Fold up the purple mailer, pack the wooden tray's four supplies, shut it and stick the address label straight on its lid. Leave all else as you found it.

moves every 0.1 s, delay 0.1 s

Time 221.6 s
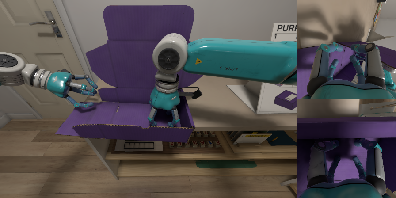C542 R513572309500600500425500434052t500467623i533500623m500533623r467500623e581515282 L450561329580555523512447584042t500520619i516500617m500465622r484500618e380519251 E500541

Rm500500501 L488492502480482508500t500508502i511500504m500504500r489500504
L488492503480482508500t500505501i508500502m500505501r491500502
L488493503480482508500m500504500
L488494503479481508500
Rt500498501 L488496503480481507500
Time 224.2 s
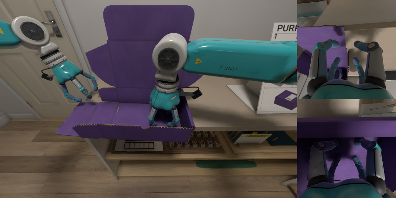C542 R513572308500600500425500434053t500466623i533500623m500533623r467500623e581515282 L443564331537593498439526575053t500533623i533500623m500467623r467500623e384501272 E500541

L518499497
L524499495500499500500
L522499492
L515498486
Rt500502500m500502500 L507498478501500502500
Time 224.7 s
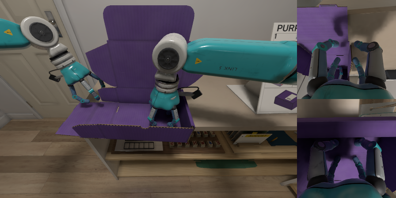C542 R513572309500600500425500434053t500466623i533500623m500533623r467500623e581515282 L452564328537593499438526574053t500533623i533500623m500467623r467500623e386502274 E500541

Ri498500501 L504499474502500504500
L508499474502500504500
Rr497500501 L513499476502500504500r501500500
L517499479501500505500
Rm500500501 L521499483502500505500
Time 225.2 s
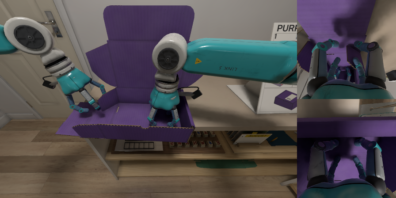C542 R513572309500600500425501434054t500466623i533500623m500534623r467500623e581515283 L458564314530595503436518574053t500533623i533500623m500467623r466500623e383503271 E500541

L525498488503500504500r502500500
Rt500502500 L527499493504500504500
L527499498504499504500
L527499503505499503500
L525499509505500503500r499500499
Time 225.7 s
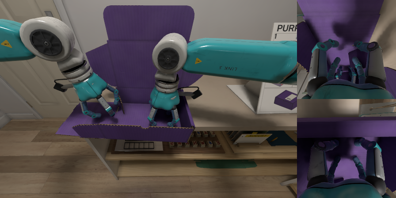C542 R513572309500600500425500434054t500467623i533500623m500534623r467500623e581515283 L471563311523597510434508574053t500533623i533500623m500467623r469500623e393506276 E500541

Rm500499500 L522500512504500503500
L517500514503499502500r498500500
L510500510502500501500r497500500
Rt500502499 L504499505501500501500
L500491501r497500501
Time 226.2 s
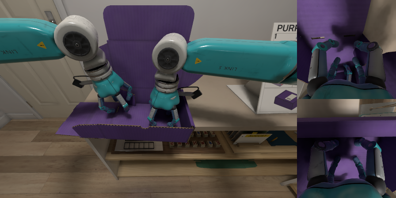C542 R513572309500600500425500434054t500467623i533500623m500534623r467500623e580515283 L479564316520597515433502574053t500533623i533500623m500467623r468500623e401507280 E500541

Rr496500501 L497479498r497500501
Rt500499500 L496471497
L497469496499500499500
Rm500498500 L498477497r499500500
L499489498r501500500
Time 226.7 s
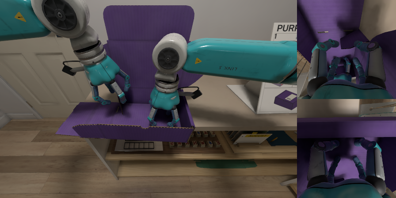C542 R513572309500600500425500434053t500468623i533500623m500534623r467500623e580515283 L477551315520597514433503574053t500533623i533500623m500467623r465500623e398502282 E500541

hold
hold
hold
hold
hold
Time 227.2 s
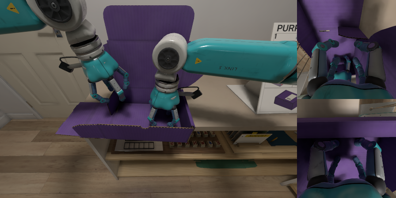C542 R513572309500600500425500434053t500467623i533500623m500534623r467500623e581515283 L477551314520597514433503574053t500533623i533500623m500467623r466500623e398501282 E500541

L481497495499500499500
Rm500497500 L463495490497501497500
Ri498500501 L454495487497501496500
L456497486497500496500
L456501485496500497500
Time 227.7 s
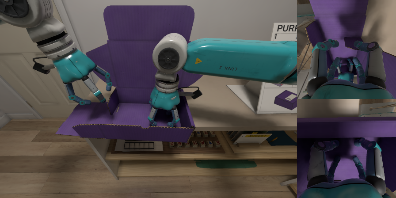C542 R513572309500600500425500434052t500467623i533500623m500533623r467500623e581515283 L462549310524596511434508575053t500533623i533500623m500467623r466500623e386499275 E500541

L458506484496501496500
L461512480497501496500
L467516475497500497500
L478516467497500497500
Rr496500502 L488516461497501496500
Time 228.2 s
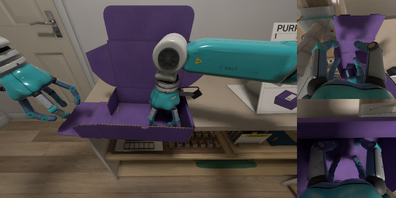C542 R513572309500600500425500434052t500467623i533500623m500533623r467500623e581515283 L442555299530595505435516574053t500533623i533500623m500467623r466500623e368495257 E500541

L500515460497501496500
L511515461496501497500
L524514471496501497500e506516499
L533513482497501497500
L524508492498500498500
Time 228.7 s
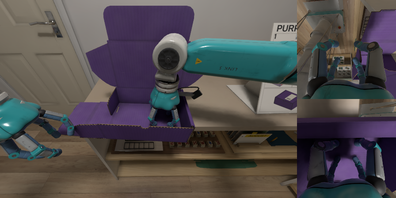C542 R513572309500600500425500434051t500467623i533500623m500532623r467500623e581515283 L448563280536593499438525574053t500533623i533500623m500467623r466500623e364499247 E500541

Rm500500499
hold
Rm500501500
Rm500502501
hold
L500499506
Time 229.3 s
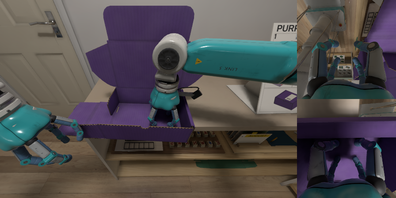C542 R513572309500600500425500434052t500467623i533500623m500533623r467500623e581515282 L452564279537593498438527574053t500533623i533500623m500467623r466500623e367503249 E500541

L501499517
Rm500501500 L504499524500500501500
Rr495500501 L509498525500500503500
L515498522500500504500
L521498517501500505500
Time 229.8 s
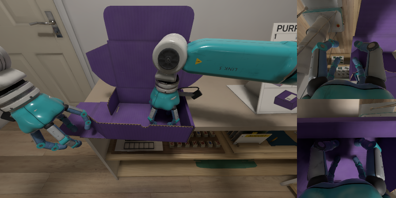C542 R513572309500600500425500434052t500467623i533500623m500533623r467500623e581515283 L456564289534594498437524574053t500533623i533500623m500467623r468500623e373506257 E500541

L522498511501500505500
Rm500501500 L521499505500500504500
L520499502500500504500
L520499501500500504500r497500500
L520499502
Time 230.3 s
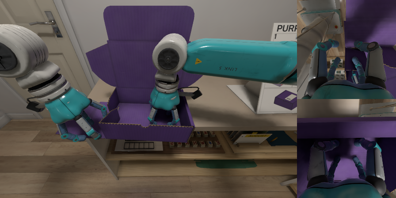C542 R513572309500600500425500434052t500467623i533500623m500533623r467500623e581515282 L465564292527596499435519574053t500533623i533500623m500467623r469500623e382509265 E500541

L519499505500500501500r497500500
L519499505r497500500
L519499502
L517499500
Rr496500502 L516499499e514501509
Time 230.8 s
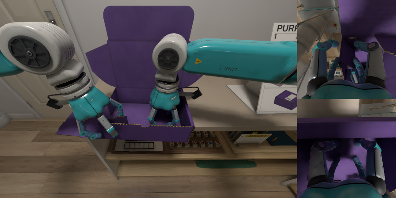C542 R513572309500600500425500434052t500467623i533500623m500533623r467500623e581515282 L476564293526597499435518574053t500533623i533500623m500467623r466500623e393513272 E500541

Rm500501501 L513500499
L507499500
Lr500500501
hold
L499493500r501500500
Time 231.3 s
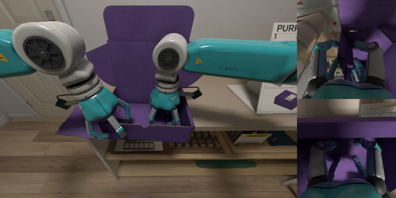C542 R513572309500600500425500434052t500467623i533500623m500533623r467500623e581515283 L480563293526597499435518574053t500533623i533500623m500467623r465500623e396513274 E500541

Ri499500501m500501500 L498481500
L498472500r502500500
L498469500
L498476500r501500500
L499487500
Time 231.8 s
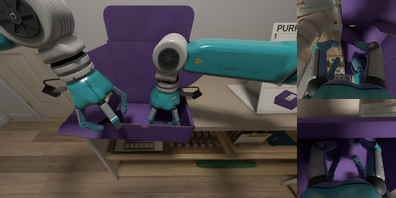C542 R513572309500600500425500434052t500467623i533500623m500533623r467500623e581515282 L479552293526597499435518574053t500534623i533500623m500467623r467500624e395509276 E500541

hold
hold
hold
hold
hold
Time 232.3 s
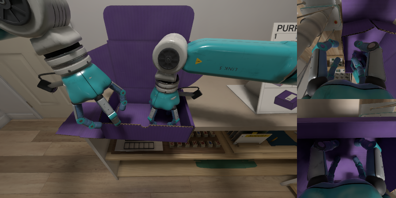C542 R513572309500600500425500434052t500467623i533500623m500533623r467500623e581515282 L479551292526597499435518574053t500533623i533500623m500467623r467500623e394507276 E500541

L497499501500500499500
L481497500501497494500
L463494499501494489500
L453494498501493487500
Rm500499500 L452494497501494486500
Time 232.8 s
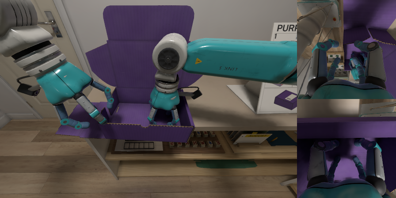C542 R513572309500600500425500434053t500467623i533500623m500533623r467500623e581515282 L468549292536593502433525570053t500533623i533500623m500467623r467500623e384506269 E500541

Rm500499500r495500501 L454496496502494486500
L454499494502493486500
L459508487501493486500
L465518482501493486500
L476530481502493487500
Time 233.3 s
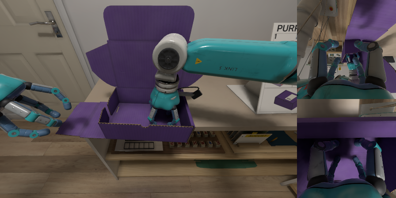C542 R513572309500600500425500434052t500467623i533500623m500533623r467500623e581515283 L446550288558581509434540563053t500533623i533500623m500467623r467500623e361496240 E500541

L486538483502493487500
L493544485501493486500
L496544488501494488500
Rr495500502 L498535496501496493500
L500524505
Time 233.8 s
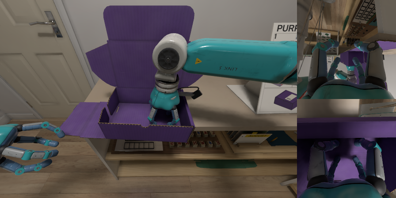C542 R513572309500600500425500434052t500467623i533500623m500533623r467500623e581515283 L440571280573565519437554556053t500533623i533500623m500467623r467500623e360503220 E500541

L502512512
L502504516
L502499517
L502499517500500500500
Ri499500502 L502499516
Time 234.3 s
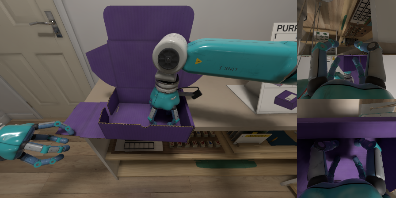C542 R513572309500600500425500434052t500467623i533500623m500533623r467500623e581515283 L441576287574564520438554556053t500533623i533500623m500467623r467500623e363510223 E500541

L502499515
L501499510
L500499504
hold
hold
Ri500500501m500501500 L501490500
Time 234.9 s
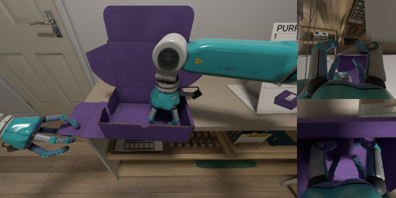C542 R513572309500600500425500434052t500467623i533500623m500533623r467500623e581515283 L442575292574564520438554556053t500533623i533500623m500467623r467500623e365512227 E500541

L502480500
L504474501
L507471501500500501500
L510469500499500502500
L513468500499500502500
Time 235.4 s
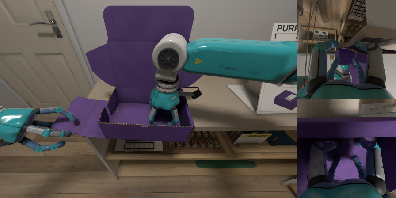C542 R513572309500600500425500434052t500467623i533500623m500533623r467500623e581515283 L444564292573565520437553556053t500534623i533500623m500467623r467500623e361504229 E500541

L517469500
L521470500500500501500t500498499
L524473500499500502500
Ri500500501r495500501 L526476500499500502500
L528479499t500498500
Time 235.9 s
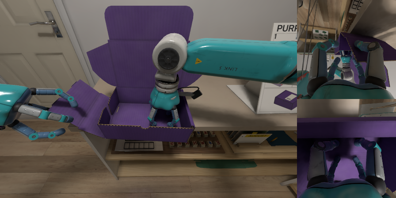C542 R513572309500600500425500434052t500467623i533500623m500533623r467500623e581515283 L452550292571568520435552556054t500534623i533500623m500467623r467500623e361501234 E500541

L531482499500500501500t500498500
L532485499499500502500
L528487500499501502500t500498500e516511525
L498491504499506501500
Rm500499500 L466494509500512500500
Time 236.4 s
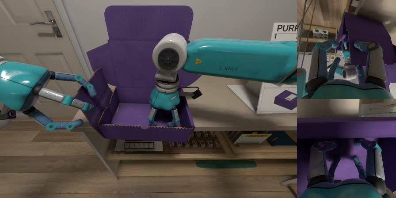C542 R513572309500600500425500434052t500467623i533500623m500533623r467500623e581515283 L468541291569570519433550555053t500533623i533500623m500467623r467500623e368507246 E500541

L449495512500514499500
L448495512500514499500
L450495511500514499500
L450496512500513499500t500501500
L454505516500508498500
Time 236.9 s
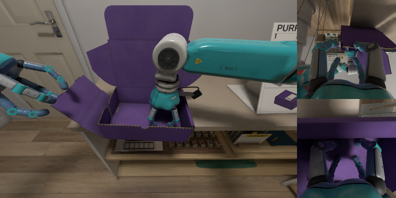C542 R513572309500600500425500434052t500467623i533500623m500533623r467500623e581515283 L445539296571570502448550569052t500532623i533500623m500467623r467500623e359492240 E500541

L460516522500503498500
Ri500500502m500499501 L469529524500501499500
Rr496500502 L481537523500501499500
L498543517500500499500
L512542513500500499500
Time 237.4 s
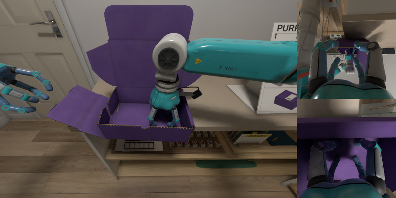C542 R513572309500600500425500434052t500467623i533500623m500533623r467500623e581515283 L426550306574568496456552573053t500533623i533500623m500467623r467500623e362497242 E500541

L525524509
L535503507
L539492505
L538490503
Ri501500501 L535487502
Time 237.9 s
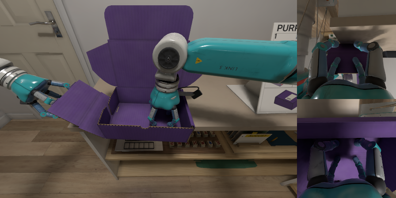C542 R513572309500600500425500434052t500467623i533500623m500533624r467500623e581515283 L442559311574567496456553573053t500533623i533500623m500467623r467500623e370507251 E500541

Rm500499499 L532485500
L532485499e508503510
Rr495500501 L533487499
R501508498m500501500 L534489499
L533493499r499500500
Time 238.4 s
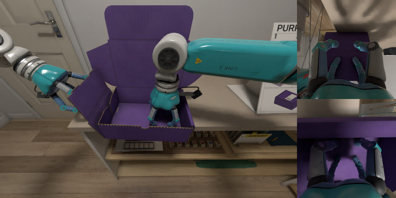C542 R513572309500600500425500434051t500467623i533500623m500532623r467500623e581515283 L458553311574567496456553573053t500533623i533500623m500467623r468500623e374508256 E500541

L529499499501500502500
L524504499501500505500r498500500
L518506499500500514500
L513508499500500522500m500498501
L509508500501500527500m500497501r496500501
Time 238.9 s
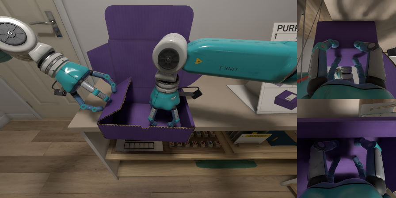C542 R513572309500600500425500434052t500467623i533500623m500533623r467500623e581515283 L471553310567574497451548573051t500533623i533500623m500469622r469500622e381507265 E500541

L506508500501500528500
L504508500501500528500m500497502
L504508501501500528500m500497502r501500500
L504507501502500528500
L503506501502500526500
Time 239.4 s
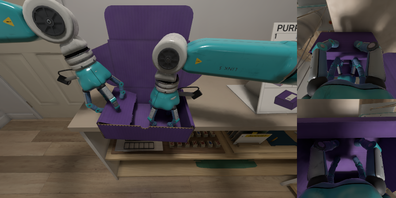C542 R513572309500600500425500434052t500467623i533500623m500533623r467500623e581515283 L474557310525597498435518574054t500533623i533500623m500466624r465500623e395500281 E500541

L501504500501500517500
Lr501500500
Rr496500502 Lm500501500
hold
L499503500m500502499
